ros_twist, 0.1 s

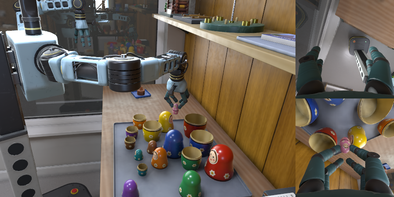R 530 -359 163, 23 12 -97, -52 86 -1, 17, tips 19 -16 131, 19 17 131, -19 11 129, -19 -11 129. L 363 326 336, 0 0 -100, 0 -100 0, 112, tips 19 66 131, 19 -66 131, -19 -66 131, -19 66 131. Base. Camera -102 -1002 588, 53 74 -41, 82 -58 2

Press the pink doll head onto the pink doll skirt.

right_twist: {linear: {x: -0.216, y: -0.073, z: -0.024}, angular: {x: 0.00, y: 0.00, z: 0.00}}
right_gripper: {position: 0.002}
right_thumb: {thumb_x: 0.000, thumb_y: 0.000, thumb_z: 0.000}
right_index: {index_x: 0.000, index_y: 0.000, index_z: 0.000}
right_middle: {middle_x: 0.000, middle_y: 0.000, middle_z: 0.000}
right_ring: {ring_x: 0.000, ring_y: 0.000, ring_z: 0.000}
left_twist: {linear: {x: 0.000, y: 0.000, z: 0.000}, angular: {x: 0.00, y: 0.00, z: 0.00}}
left_gripper: {position: 0.112}
left_thumb: {thumb_x: 0.000, thumb_y: 0.000, thumb_z: 0.000}
left_index: {index_x: 0.000, index_y: 0.000, index_z: 0.000}
left_middle: {middle_x: 0.000, middle_y: 0.000, middle_z: 0.000}
left_ring: {ring_x: 0.000, ring_y: 0.000, ring_z: 0.000}
cmd_vel: {linear: {x: 0.000, y: 0.000}, angular: {z: 0.00}}
